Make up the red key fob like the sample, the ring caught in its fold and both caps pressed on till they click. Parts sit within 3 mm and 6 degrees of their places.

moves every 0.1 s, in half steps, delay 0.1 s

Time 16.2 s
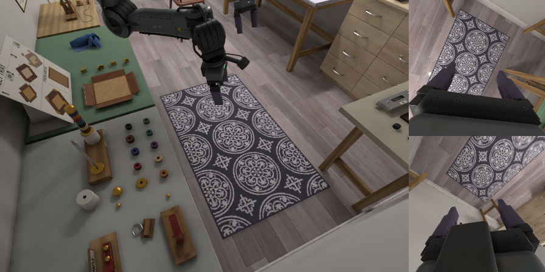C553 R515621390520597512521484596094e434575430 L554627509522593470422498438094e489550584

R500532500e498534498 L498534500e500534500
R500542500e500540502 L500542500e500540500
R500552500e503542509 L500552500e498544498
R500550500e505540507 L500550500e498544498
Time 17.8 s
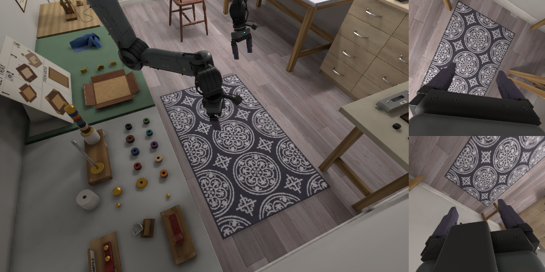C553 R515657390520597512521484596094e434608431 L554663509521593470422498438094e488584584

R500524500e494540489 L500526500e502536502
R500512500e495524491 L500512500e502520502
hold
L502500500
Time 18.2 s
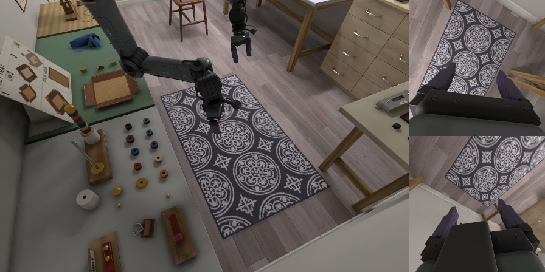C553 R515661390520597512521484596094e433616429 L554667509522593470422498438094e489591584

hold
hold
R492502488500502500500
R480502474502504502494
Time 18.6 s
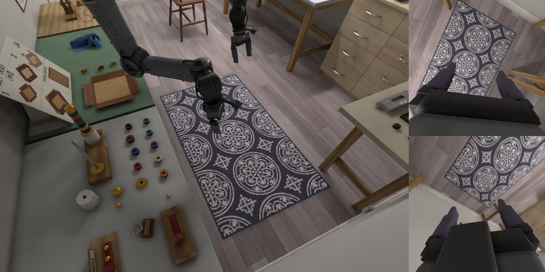C553 R515661390520597512522484596094e433615429 L554667509522593470422498438094e489590584

R465502455503506505500
R452504439505510505489
R442504427505512507500
R437504420505512507484
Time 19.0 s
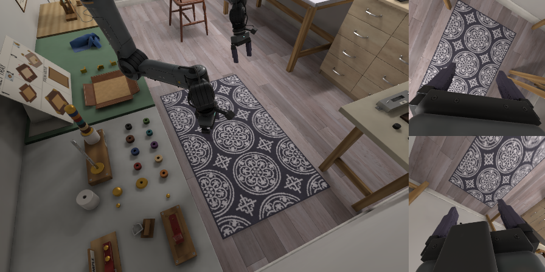C553 R505662377517597514529481594083e431616424 L554667509522593470422498438094e489591584

R436504415505514507500
R435504417505514509495
R434504415505514509500
R434504415503514509495
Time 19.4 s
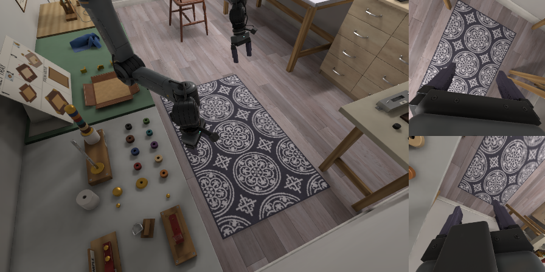C553 R492663361514598516539480590073e430615418 L554667509522593470422498438094e489591584

R436504415503514509500
R436506415503514509495
R434504415501514508500
R434504415501514508495
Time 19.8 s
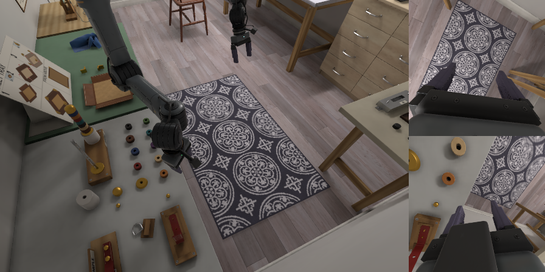C553 R476664339509598517551481584063e429613404 L554667509522593470422498438094e489591584

R436504415501512508500
R436504415501512508495
R434504415499514508500
R434504415499514508495
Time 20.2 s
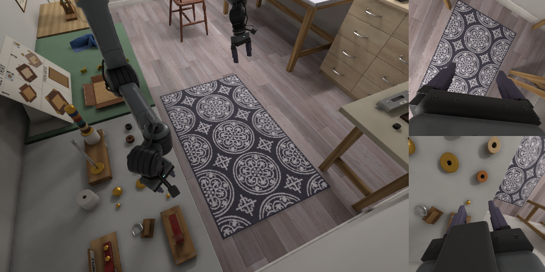C553 R463665323505598517559483579053e430610395 L554667509522593470422498438094e489591584

R436504415499514508500
R436502415497514508495
R436504415497514508500
R439510420497514508500
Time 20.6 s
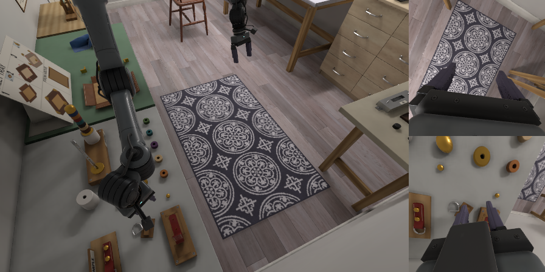C553 R449665304502599516568487572043e432603381 L554667509522593470422498438094e489591584

R456524441497510506500
R472538465
R488538486498502502500
R499528496498502500497
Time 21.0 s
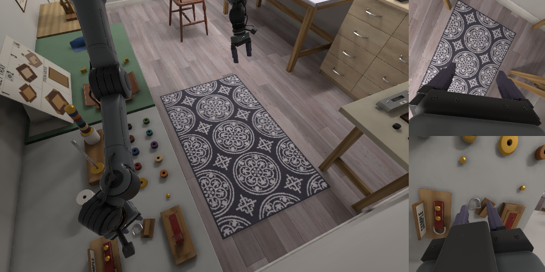C553 R440672293500599515572490568043e434592368 L554667509522593470422498438094e489591584

R500516500
R500508500
hold
hold
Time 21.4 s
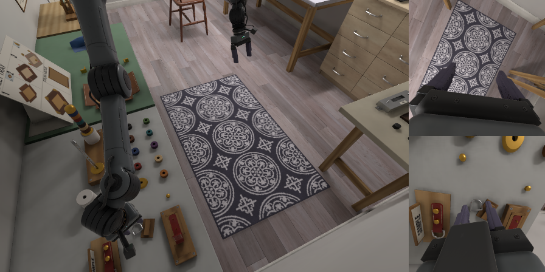C553 R441675293500599515573490568040e434591367 L554667509521593470422498438094e489591584

hold
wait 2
R498514502500506502500e498498498
R498526502502512502500e499492492
R498530502502512500500e499484484
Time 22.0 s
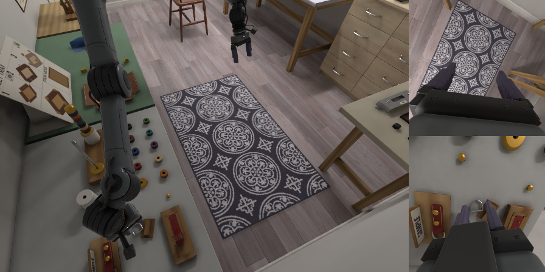C553 R440678293500599515576490565040e434590366 L554667509521593470422498438094e489591584

R500526498500508500500
R502520498
R504514501
hold
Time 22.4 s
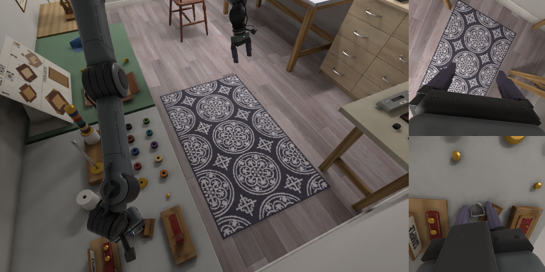C553 R440682293500599515578490562040e434587363 L554667509522593470422498438094e489591584

R500504500
R500504500500500500486
hold
hold
hold
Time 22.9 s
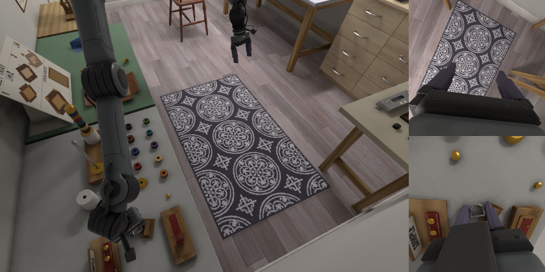C553 R440682293500599515578490561039e434587363 L554667509522593470422498438094e489591584

hold
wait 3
R500494502501484496500
R502482502502468490500
R502468502501458484500
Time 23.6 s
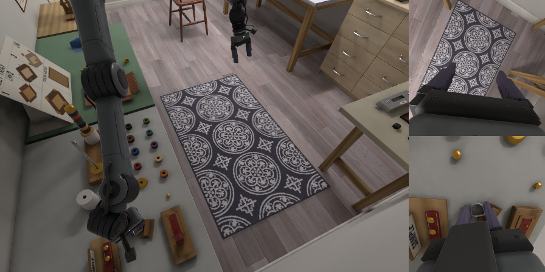C553 R441681293501599516575489565035e434587363 L554667509522593470422498438094e489591584

R504460501499450482500
R506460501500446480500
R511462498498444479500
R515466495494446479500
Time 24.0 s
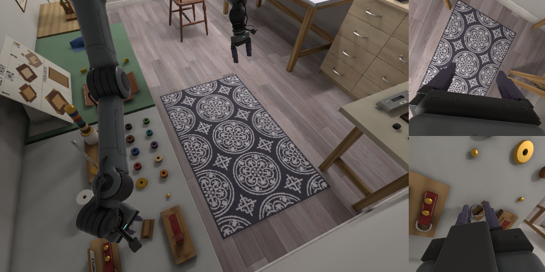C553 R442672293509598517540481590035e432594370 L554667509522593470422498438094e489591584

R521468496492446478500
R527470495488446478500
R532472491484448477500
R532472489481448480500
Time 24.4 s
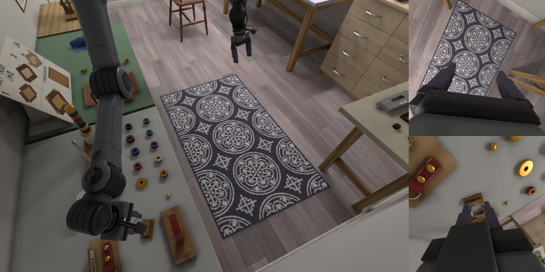C553 R447665292518597515497486599035e433596373 L554667509522593470422498438094e489591584

R532474489479448482500
R533474488476450484500
R533474488474450485500
R533474488473450489500
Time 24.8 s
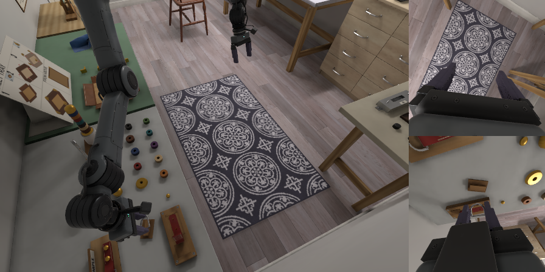C553 R453660290526596508462502593035e436598375 L554667509522593470422498438094e489591584

R530474489471450491500
R530476489468452494500
R531476487466452496500
R531474487465452500500
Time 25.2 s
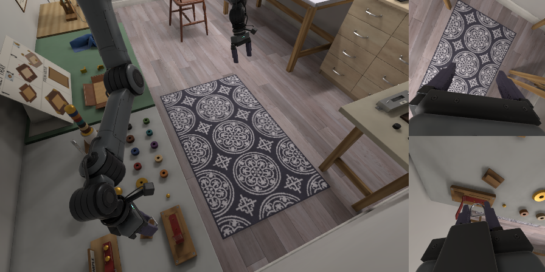C553 R460654287531595498432524569035e440599379 L554667509522593470422498438094e489591584

R529474485467454504500
R529480487466454508500
R529482487466454510500e484510509
R531488487467454514500
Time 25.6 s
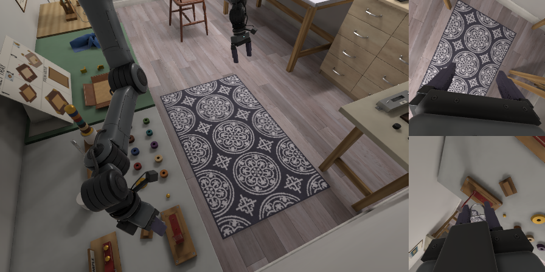C553 R467649284531594484412535532035e441601382 L554667509522593470422498438094e489591584

R531492485468456519500
R531496485468456521500
R531500485469456525500
R531504487473458528500
